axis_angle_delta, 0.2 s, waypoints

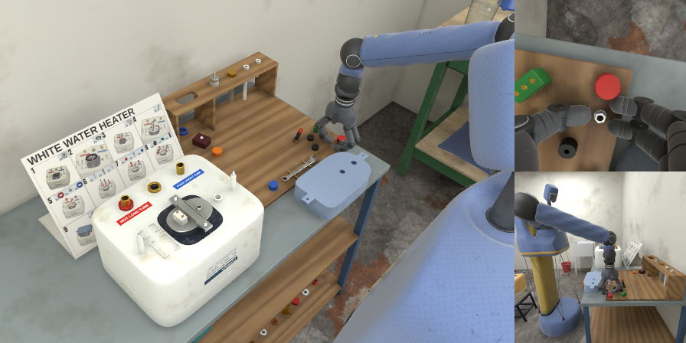R 699 -578 18, 0 0 -100, -99 -17 0, 21, tips 0 -23 158, 15 21 160, -15 20 160. Base. Camera -12 527 1113, 50 -52 -70, -67 -74 7

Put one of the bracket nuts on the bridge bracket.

position: 0.0 0.0 0.0; gripper: 1.1; thumb: 0.0 0.5 0.0; index: 0.0 -0.5 0.0; middle: 0.0 -0.5 0.0
base: 0.0 0.0 0.0
